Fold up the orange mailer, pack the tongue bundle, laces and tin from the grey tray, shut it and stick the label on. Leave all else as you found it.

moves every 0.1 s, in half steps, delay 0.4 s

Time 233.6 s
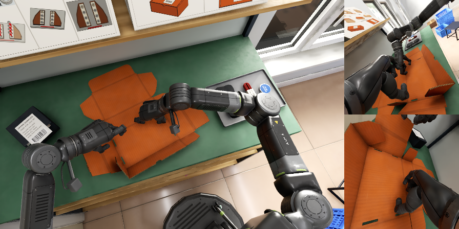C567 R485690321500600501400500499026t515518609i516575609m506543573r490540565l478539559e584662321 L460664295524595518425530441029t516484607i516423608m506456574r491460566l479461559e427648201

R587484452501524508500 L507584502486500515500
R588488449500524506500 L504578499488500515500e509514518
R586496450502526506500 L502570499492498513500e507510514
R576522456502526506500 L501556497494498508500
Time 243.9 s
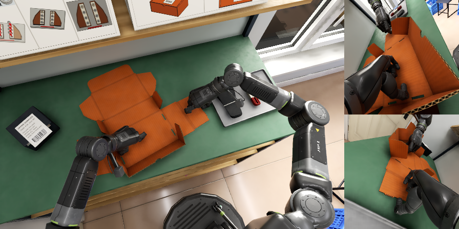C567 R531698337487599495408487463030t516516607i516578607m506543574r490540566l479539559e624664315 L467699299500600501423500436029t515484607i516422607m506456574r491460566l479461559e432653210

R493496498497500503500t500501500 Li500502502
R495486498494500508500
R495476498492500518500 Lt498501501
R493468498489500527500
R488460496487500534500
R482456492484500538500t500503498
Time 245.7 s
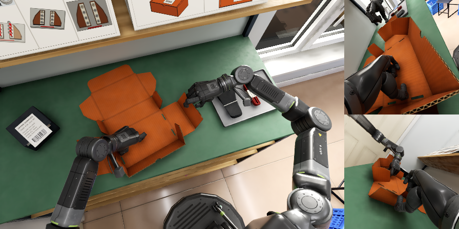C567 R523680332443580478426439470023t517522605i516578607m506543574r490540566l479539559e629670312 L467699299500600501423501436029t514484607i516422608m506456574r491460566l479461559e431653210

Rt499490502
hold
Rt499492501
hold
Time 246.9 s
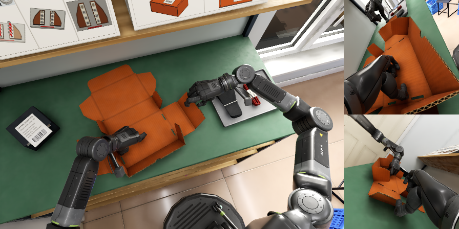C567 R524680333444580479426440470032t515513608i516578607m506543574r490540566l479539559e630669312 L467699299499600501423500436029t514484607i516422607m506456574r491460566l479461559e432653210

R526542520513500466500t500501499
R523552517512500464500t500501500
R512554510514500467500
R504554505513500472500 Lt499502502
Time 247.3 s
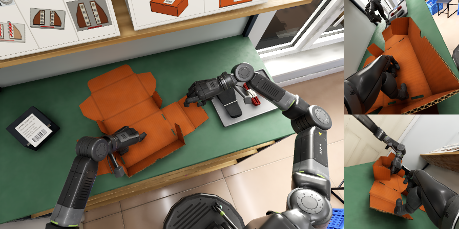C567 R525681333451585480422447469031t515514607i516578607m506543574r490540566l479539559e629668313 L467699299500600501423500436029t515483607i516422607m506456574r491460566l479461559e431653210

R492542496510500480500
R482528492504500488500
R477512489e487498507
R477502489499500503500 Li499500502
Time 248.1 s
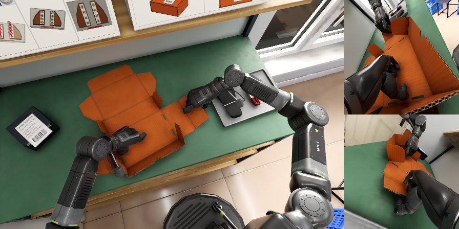C567 R527697335479597492409478464030t515515607i516578607m506543574r490540566l479539559e625666315 L467699299499600501423500436029t515484607i516422607m506456574r491460566l479461559e432653210

hold
hold
Lt498501502
R496502501
R495504504
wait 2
Li499498502
hold
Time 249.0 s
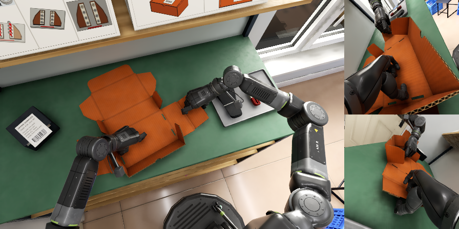C567 R526697334478597491410476464030t515515607i516578607m506543574r490540566l479539559e624666315 L467699299499600501423500436029t515484607i516423607m506456574r491460566l479461559e431653210

hold
R494490496495500510500
R490476491490500525500
R490466491486500533500 Lt498502502
R489462493487500534500
R485458495487500534500
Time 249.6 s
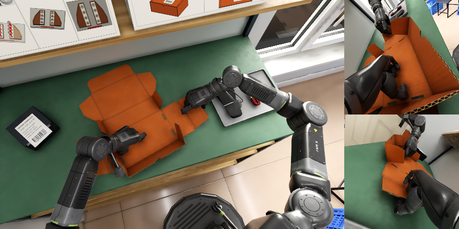C567 R526697335477597491410475464030t515515607i516578607m506543574r490540566l479539559e624666315 L467699299500600501423500436029t515484607i516422607m506456574r491460566l479461559e431653210

R482458492486500533500t501501499
R479458488489500527500
R474460488490500520500
R469458485493500511500e489496506
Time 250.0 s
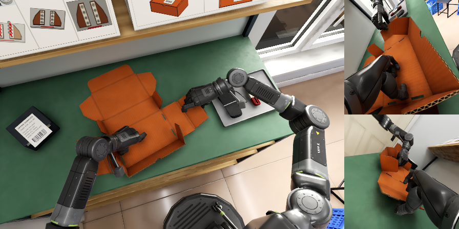C567 R523689332456588483418453467030t515515607i516578607m506543574r490540566l479539559e627669313 L467699299500600501423500436029t515484607i516422607m506456574r491460566l479461559e431653210

R464456481
R453454474
R439456467503500497500
R429464462502500495500t499500500
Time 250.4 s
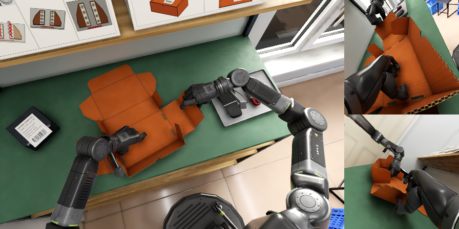C567 R519680330441577476428437472029t516516607i516578607m506543574r490540566l479539559e628672312 L467699299499600501423500436029t515484607i516422607m506456574r491460566l479461559e431653210

R426474461502500495500 Li499497502
R426486461501500496500e448486516
R427496462501502496500e448486514
R429506462501502496500e447492513
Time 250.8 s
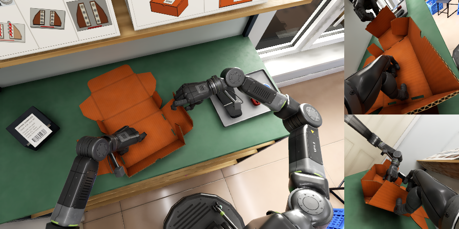C567 R509671324442578477428437471030t516516607i516578607m506544575r490540566l479539559e622670315 L467699299499600501423500436029t515484607i516423607m506456574r491460566l479461559e431653210

R434514464503500497500e448498510
R456512478
R485504495
R528494520499502498500
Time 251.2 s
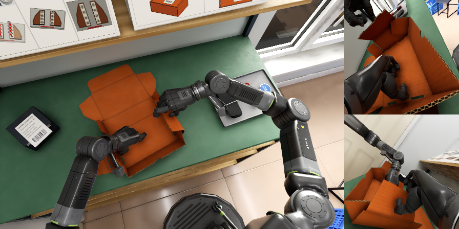C567 R494668316445580478425440471030t516516607i516578607m506543574r490540566l479539559e611667319 L467699299499600501423500436029t515484607i516422607m506456574r491460566l479461559e432653210

R562482537501500496500
R579474548502500493500 Lt498503502
R579470548504500492500
R569452543505500490500t501500500e539462497
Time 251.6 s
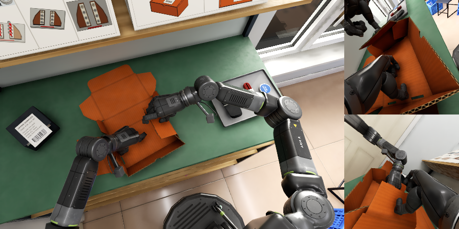C567 R488670312446581478425441470029t515516607i516578607m506543574r490540566l479539559e603666320 L467699299500600501423500436029t515484607i516422607m506456574r491460566l479461559e432653210

R555436534504500488500e520454501
R530448519503500490500e506462504
Re501486502
hold
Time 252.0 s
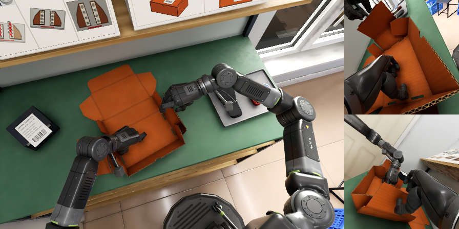C567 R504664322449584480422446469029t515516607i516578607m506543574r490540566l479539559e613664319 L467699299500600501423500436029t515484607i516422607m506456574r491460566l479461559e431653210

R496500501
hold
Rt500500501i500501502
Rt501496507i499506509
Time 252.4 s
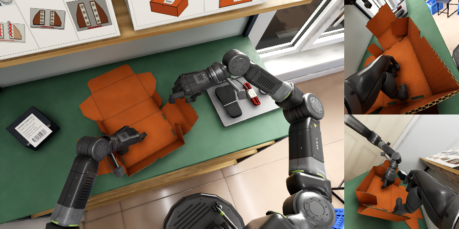C567 R510656325454587482419450468029t516516607i516578607m506543574r490540566l479539559e616657319 L467699299499600501423500436029t515484607i516422607m506456574r491460566l479461559e431653210

Rt503488514i498516516
Rt498479515i499520514
Rt496478510i500520507 Li499496502
Rt498483503i501511501
Rt500493500
Rt501497499i501501500
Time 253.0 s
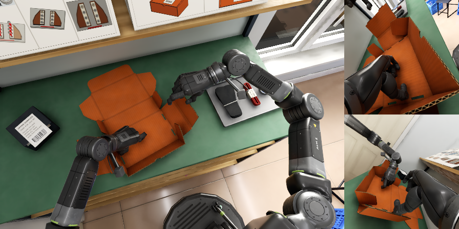C567 R510656325454587482419450468043t518509617i514590621m506543574r490540566l479539559e616657319 L467699299499600501423500436029t515484607i516422607m506456574r491460566l479461559e432653210

hold
R493502509505500496500t499504501i500496501 L495524498t497507505i498492506
R486506526516500486500t500510501i500490501 L493506498
R478510540526500478500t500515501i500489501 L496492501497500499500t498508505i498491507
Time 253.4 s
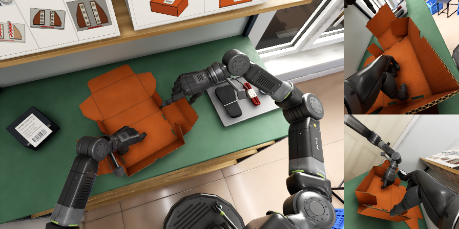C567 R510656325454587482419450468070t515489623i515605624m506543574r490540566l479539559e616657319 L467699299499600501423500436029t515484607i516422607m506456574r491460566l479461559e432653210

R476512545529500475500t500513500i500487500 L505486507t499508504i498490505
R474512541529500475500t500511500i500487500 L524484513t502499500i500499501
R472514535529502475500t500512500i500487500 L546490522t502491498i501507497m500500499r499500499l500500499e516488528
R468516529532502476500t500513500i500487500 L551498524t502486496i502514495m500500497r499500497l500500497e518492534
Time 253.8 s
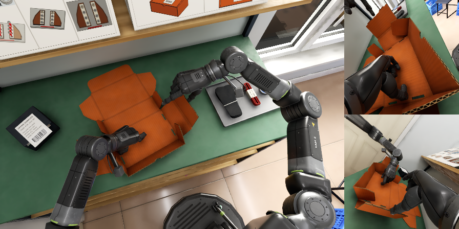C567 R509657329459590488416458465060t515495624i515598625m506543574r490540566l479539559e614656320 L467698299500600500423500436033t513487610i515421611m506456574r491460566l479461559e432653210

R462520524532500476500t500506500i500496500 L536510517t502488497i502512496e515502524
R457522522526500478500t500499500i500499500 L518522508t501501496i500499496m500500501r500500501l500500501e509512514
R455522518516502486500t500502500i500497500 L507532502t501505499i500495498l500500502
R459528515508502493500 L501534497t500506499
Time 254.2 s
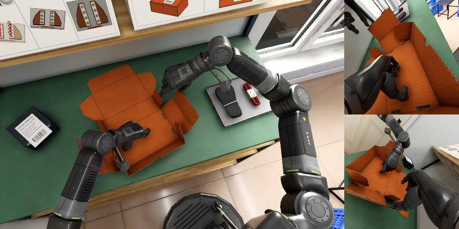C567 R503661339476597507411481459037t515511624i515582625m506543574r490540566l479539559e603649322 L473696303500600499423499436032t514486611i515421612m506456574r490460566l479461559e433651214

R462534518504500499500 L501528496t500504501
R467540520t500503500i500497500 Lt499504501i499497501
R476546521t500509499i500491499m500500498r500500498l500500499 Lt500505500i499496501
R483544519495500498500t500501500i500499500m501500500r499500500l500500501 Lt500505501
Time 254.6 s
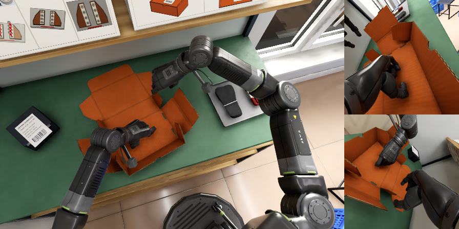C567 R495666344489597522409499458031t515515624i515577625m506543574r490540566l479539559e591645323 L477699305500600500423500436025t516481606i516425607m506456574r490460566l478461559e435652217

R492540513482500492500i500502500m500500501r500500501 Lt501506501i499495502
R494536508471500485500m500500501r500500501l500500501e450500490
R496530506467500484500e442496487 L496528495t502506501
R495524504470500487500e441496485 Lt502506501i499495502
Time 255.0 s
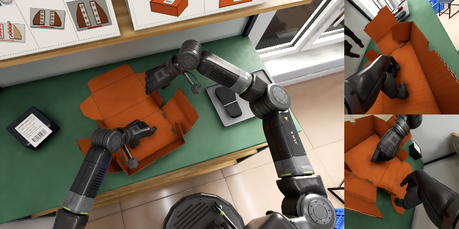C567 R490674348490597523409500458021t515521624i515571625m506543573r490540565l479539559e584648322 L477699305499600500423500436026t515481606i516424606m506456574r490460566l478460559e436652217

R497520503477500489500 Lt502507501
R499516503485500493500 Li499495502
Li499496502
R500502500499500498500 Lt501508501i499496503
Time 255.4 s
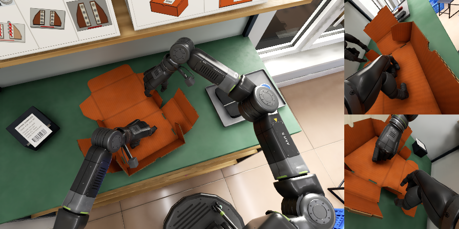C567 R489682349499600503409500458025t515518624i515575625m506543574r490540566l478539560e574649320 L477699305499600500423500436027t515482606i516423606m506456574r490460566l478460559e436652218

hold
R499498498t500506500i500496500 Lt502508501
hold
Rt500506500
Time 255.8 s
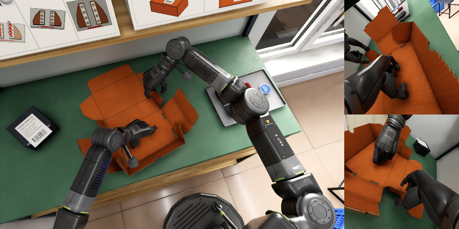C567 R489685349503600493409500458026t515518624i515575625m506543574r490540566l478539560e566649318 L477699305499600500423500436028t516482607i516422607m506456574r490460566l478460559e436652218

Rt500505500i500496500 Lt502509500
Rt500504500
Rt500504500i500496500
Rt500504500i500496500
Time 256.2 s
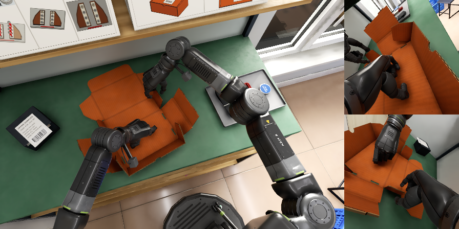C567 R489685349503600494409500458019t515523624i515572625m506543574r490540566l478539560e566649318 L477699305499600500423500436028t516483607i516422608m506456574r490460566l478460559e436652218

Rt499504500i499496500
Rt499504500i499496500 Lt502509500
Rt500504500i500496500
Rt500504500i500495500
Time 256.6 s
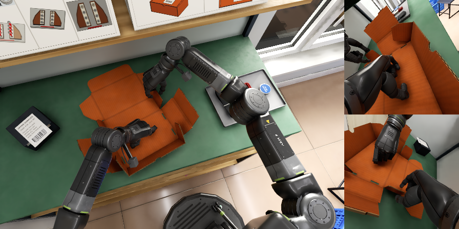C567 R489684349503600494409500458013t515528624i516568625m506543574r490540566l478539560e566649318 L477699305499600500423500436029t516483607i516422608m506456574r490460566l478460559e436652218

Rt500505500i500495500
Rt500504500i500495500 Lt502510500
Rt500505500i501495500
Rt500505500i501495500
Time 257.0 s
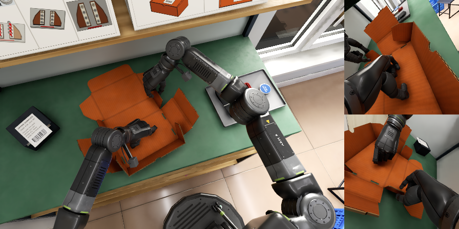C567 R489684349503600494409500458006t515533624i515564625m506543574r490540566l478539560e566649318 L477699305499600500423500436029t516483607i516422608m506456574r490460566l478460559e436652218

Rt500505500i501495500 Lt502510499
Rt500505500i500495500 Li499496501
Rt500503499i500498499 Lt502509499
Rt501509497i501492497m500500499r500500499l501500499
